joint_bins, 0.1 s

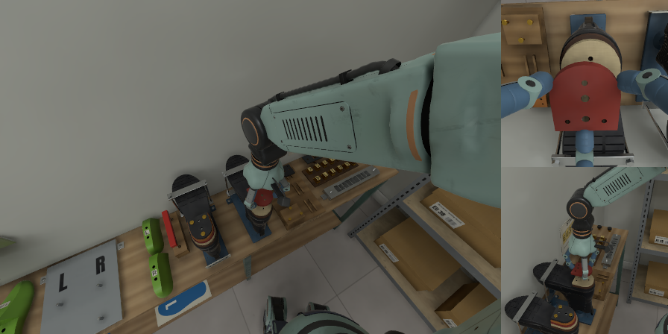R joints -37 4 118 -7 51 -53, 308 228 1048, 2 0 -100, -6 100 0, 61, tips 0 -38 146, 34 19 146, -33 19 146. Torso joints 278. Base. Camera 45 221 1519, 59 9 -80, 14 -99 0

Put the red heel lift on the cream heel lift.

127 128 130 128 127 129 83 128 128 128 128 128 128 127 127 128 128 128 128 128
